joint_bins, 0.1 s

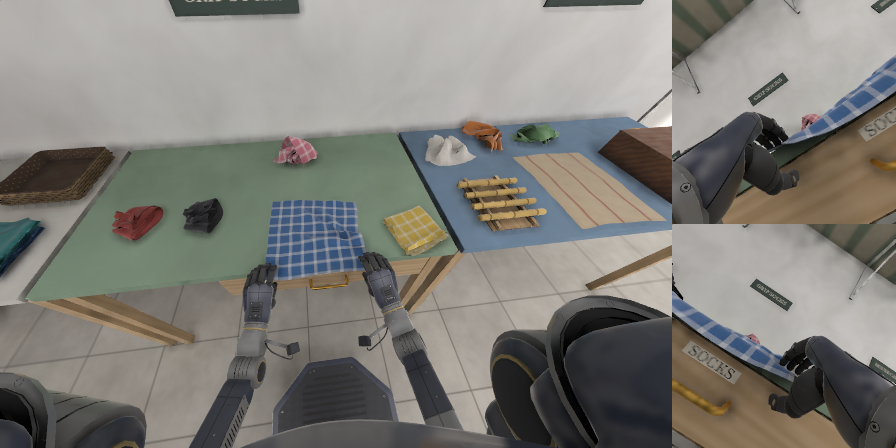R joints 7 -29 -4 89 -26 41 20, 411 -133 784, 85 20 -49, 48 11 87, 47, tips 15 16 124, 21 78 125, 4 78 125, -13 78 121, -28 80 109. L joints -14 -30 1 89 9 38 -8, 411 142 785, 86 -11 -50, -49 7 -87, 46, tips 15 -17 124, 21 -78 125, 4 -78 125, -12 -78 121, -28 -80 110. Torso joints 554. Base. Camera 105 -9 1408, 61 -7 -79, -12 -99 0

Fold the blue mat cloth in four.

128 129 128 127 128 128 128 123 128 128 128 128 128 128 128 128 128 128 128 128 128 128 128 128 129 128 128 128 127 128 121 128 128 128 128 128 128 128 128 128 128 128 128 128 128 128 128 128 128 128
